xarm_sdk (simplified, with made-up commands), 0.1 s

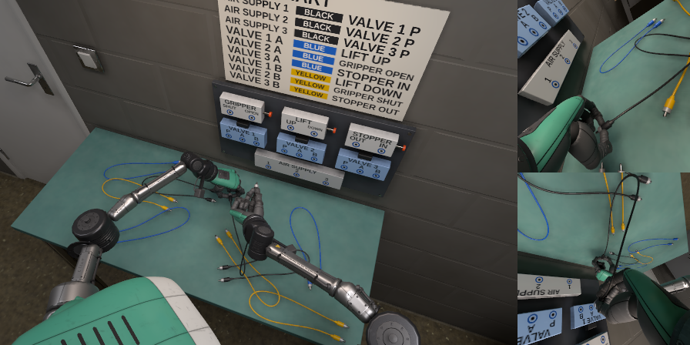R 583 -20 237, 99 16 -1, -10 58 -81, 0, tips 16 41 124, 25 61 126, 5 50 124, -10 43 56, -22 42 51. L 659 104 37, 0 1 -100, -42 91 0, 1, tips 18 -35 105, 18 -57 107, 7 -44 64, -10 -40 58, -21 -41 52. Base. Camera 52 -222 1104, 56 20 -80, 33 -94 -1
right.set_servo_cartesian([582.6, -19.7, 236.8, -90.4, 36.0, -81.0])
right.set_gripper_position(0)
right.move_thumb(15.8, 41.3, 123.6)
right.move_index(24.8, 61.5, 125.8)
right.move_middle(5.3, 49.8, 123.7)
right.move_ring(-9.8, 42.6, 55.9)
right.move_little(-21.8, 41.5, 51.2)
left.set_servo_cartesian([659.3, 103.9, 37.3, 179.7, 0.3, -155.0])
left.set_gripper_position(5)
left.move_thumb(17.5, -35.0, 105.3)
left.move_index(18.5, -57.4, 107.2)
left.move_middle(6.6, -43.8, 64.4)
left.move_ring(-9.9, -40.5, 57.7)
left.move_little(-21.4, -40.6, 52.2)
base.move(0.0, 0.0, 0.0)

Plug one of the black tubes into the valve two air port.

right.set_servo_cartesian([620.2, -43.4, 225.5, -90.6, 35.8, -88.9])
right.move_thumb(16.8, 54.3, 118.6)
right.move_index(22.8, 52.9, 122.7)
right.move_middle(5.4, 47.1, 122.1)
right.move_ring(-10.2, 42.1, 56.0)
right.move_little(-21.0, 40.7, 51.7)
left.set_servo_cartesian([642.5, 117.6, 72.2, 177.6, -0.8, -154.2])
left.set_gripper_position(0)
left.move_thumb(18.5, -42.5, 101.5)
left.move_index(19.6, -50.6, 103.1)
left.move_middle(6.6, -43.8, 63.4)
left.move_ring(-10.4, -41.0, 57.0)
left.move_little(-21.3, -41.4, 51.2)
base.move(0.0, -0.1, 0.0)
